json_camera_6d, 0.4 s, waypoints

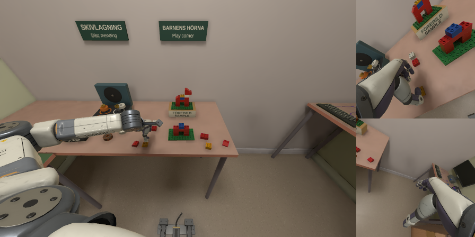R 488 125 212, 0 78 63, 40 -58 71, 96, tips 15 -12 123, 21 106 124, 4 106 125, -13 107 122, -28 104 102. L -160 95 657, 0 78 63, -2 63 -78, 26, tips 16 -19 106, 16 -76 108, 6 -43 74, -9 -40 66, -21 -39 59. Base. Head 23 39. Camera 554, 0 -78 -63
{"right": {"position": [0.488, 0.125, 0.212], "rotation": [-0.918, -0.251, 0.306, 0.396, -0.579, 0.713], "gripper": 0.096, "thumb": [0.015, -0.012, 0.123], "index": [0.021, 0.106, 0.124], "middle": [0.004, 0.106, 0.125], "ring": [-0.013, 0.107, 0.122], "little": [-0.028, 0.104, 0.102]}, "left": {"position": [-0.160, 0.095, 0.657], "rotation": [1.000, 0.011, -0.014, -0.018, 0.631, -0.776], "gripper": 0.026, "thumb": [0.016, -0.019, 0.106], "index": [0.016, -0.076, 0.108], "middle": [0.006, -0.043, 0.074], "ring": [-0.009, -0.040, 0.066], "little": [-0.021, -0.039, 0.059]}, "base": [0.000, 0.000, 0.000], "head": [0.407, 0.682]}

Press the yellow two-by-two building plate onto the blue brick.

{"right": {"position": [0.488, 0.125, 0.213], "rotation": [-0.918, -0.250, 0.307, 0.396, -0.579, 0.713], "gripper": 0.096, "thumb": [0.015, -0.012, 0.123], "index": [0.021, 0.106, 0.124], "middle": [0.004, 0.106, 0.125], "ring": [-0.013, 0.107, 0.122], "little": [-0.028, 0.104, 0.102]}, "left": {"position": [-0.194, 0.122, 0.661], "rotation": [1.000, 0.011, -0.014, -0.018, 0.629, -0.777], "gripper": 0.028, "thumb": [0.016, -0.018, 0.106], "index": [0.016, -0.077, 0.107], "middle": [0.006, -0.043, 0.074], "ring": [-0.009, -0.041, 0.066], "little": [-0.021, -0.039, 0.060]}, "base": [0.000, 0.000, 0.000], "head": [0.407, 0.682]}
